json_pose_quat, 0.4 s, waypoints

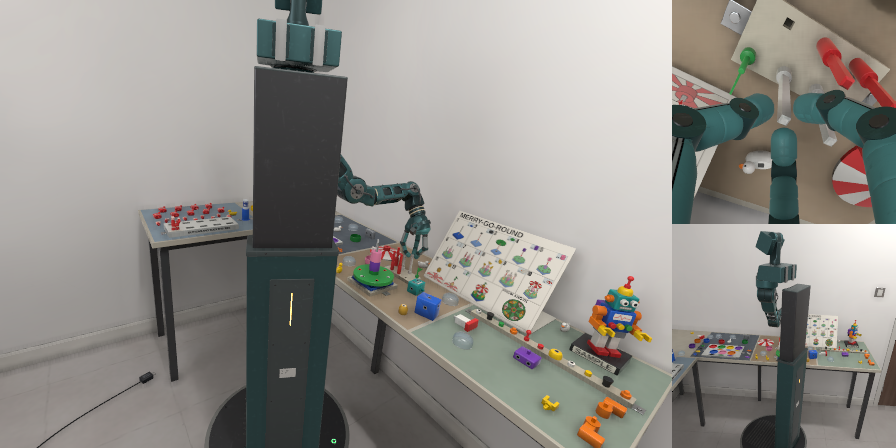R 149 -499 900, 0 0 -100, 92 39 0, 17, tips 0 -17 152, 14 8 152, -15 9 153. Base. Camera -943 82 1391, 92 -22 -32, -20 -98 9
{"arm": {"position": [0.149, -0.499, 0.900], "rotation": [0.000, -0.553, -0.833, -0.001], "gripper": 0.017, "thumb": [0.000, -0.017, 0.152], "index": [0.014, 0.008, 0.152], "middle": [-0.015, 0.009, 0.153]}, "base": [0.000, 0.000, 0.000]}

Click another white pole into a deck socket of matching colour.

{"arm": {"position": [0.149, -0.499, 0.892], "rotation": [0.000, -0.548, -0.836, -0.001], "thumb": [0.000, -0.016, 0.153], "index": [0.013, 0.008, 0.152], "middle": [-0.013, 0.008, 0.153]}}
